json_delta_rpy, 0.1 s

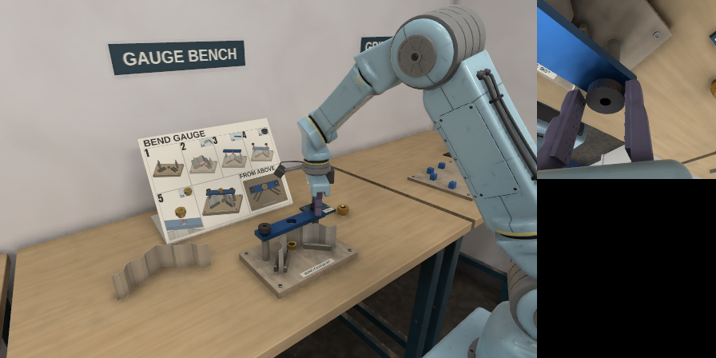R 538 47 112, 0 0 -100, 83 -55 0, 38. Camera -10 550 492, 77 -51 -39, -56 -83 -3

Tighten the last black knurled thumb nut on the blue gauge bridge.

{"arm": {"position": {"x": 0.8, "y": 3.0, "z": -0.1}, "rotation": {"roll": 0.0, "pitch": -0.1, "yaw": 12.9}}}
